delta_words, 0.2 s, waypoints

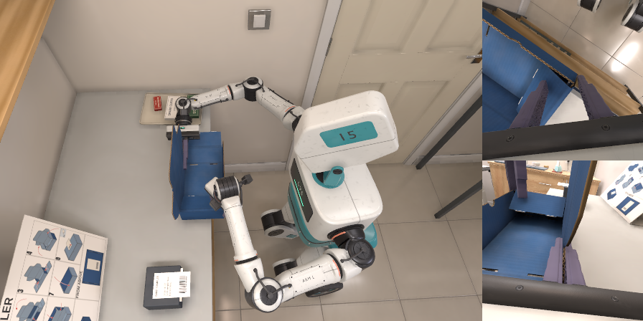R -213 1118 647, 5 26 -96, -100 0 -5, 3. L -62 1092 467, -13 97 19, 68 23 -70, 55. Base. Camera 2005, 1 86 52, 100 -1 0

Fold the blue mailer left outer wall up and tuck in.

R right 1 down 1 near 1 ccw 1 close 2 L left 3 down 8 tipnear 3 cw 8 tipright 2 close 1 B500500500
